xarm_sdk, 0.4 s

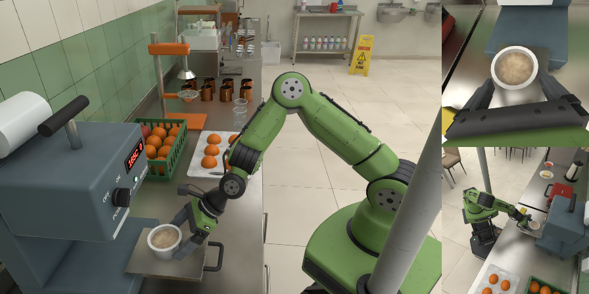R 357 401 114, 30 64 -71, 91 -42 0, 94. Camera -134 627 733, 67 -52 -53, -62 -78 -2
arm.set_servo_cartesian([357.1, 401.5, 114.4, 179.6, -44.9, 65.2])
arm.set_gripper_position(850)

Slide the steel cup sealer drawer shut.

arm.set_servo_cartesian([287.7, 327.9, 114.0, 179.6, -41.0, 71.8])
arm.set_gripper_position(488)
